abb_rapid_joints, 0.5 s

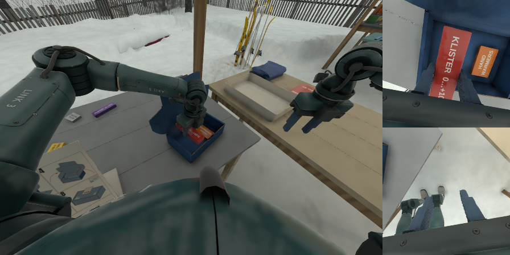R joints 109 64 -105 111 -82 89 -135, 421 -298 243, 1 0 -100, 1 -100 0, 50. L joints 94 20 -107 97 -94 78 -50, 452 61 136, 9 11 -99, 79 -61 1, 39. Torso joints 414. Base. Head 7 49. Camera 106 10 559, 65 8 -75, 13 -99 0
T_ROB_R: MoveAbsJ [108.6,64.1,-104.8,111.0,-82.1,88.8,-134.5], vmax, fine, tool0;
T_ROB_R: g_MoveTo 49.7;
T_ROB_L: MoveAbsJ [94.3,19.5,-107.5,97.2,-94.4,78.4,-49.6], vmax, fine, tool0;
T_ROB_L: g_MoveTo 39.3;
Set_torso [414.3];
Set_base [0.0,0.0,0.0];
Set_head [7.3,48.9];

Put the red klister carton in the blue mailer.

T_ROB_R: MoveAbsJ [108.6,64.1,-104.7,111.0,-82.1,88.8,-134.5], vmax, fine, tool0;
T_ROB_L: MoveAbsJ [90.3,20.1,-110.0,94.5,-98.8,74.6,-50.4], vmax, fine, tool0;
T_ROB_L: g_MoveTo 36.5;
Set_head [7.4,48.9];
